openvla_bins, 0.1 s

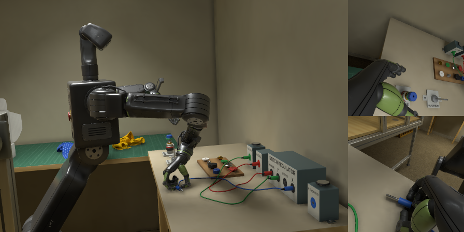R 19 281 1383, 23 93 -29, -92 11 -38, 12, tips 17 28 106, 17 66 107, 6 43 74, -10 40 66, -21 39 59. L -29 1 1964, 6 62 -78, -86 -37 -36, 96, tips 15 12 123, 21 -106 124, 4 -106 125, -13 -107 122, -28 -104 102. Base. Camera 471, -5 -99 -14

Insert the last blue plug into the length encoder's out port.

128 128 128 128 128 128 14 128 128 128 128 128 128 128 128 128 128 128 128 128 128 128 128 128 128 128 128 128 255 128 128 128 128 128 128 128 128 128 128 128 128 128 128 128 128 128 128
